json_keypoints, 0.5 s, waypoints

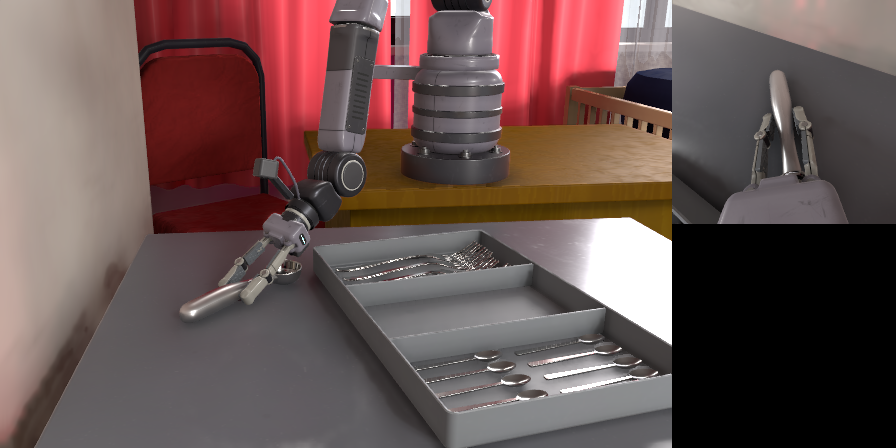R 613 -135 19, 77 -33 -55, -33 -94 11, 24. Camera 1304 245 336, -90 -33 -29, -35 94 -1
{"arm": {"points": [521.0, -94.8, 84.8, 620.5, -113.9, 16.9, 606.2, -155.1, 21.7]}}

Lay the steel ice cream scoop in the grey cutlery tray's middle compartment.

{"arm": {"points": [521.0, -94.8, 92.8, 616.6, -125.0, 26.1, 610.1, -143.9, 28.4]}}
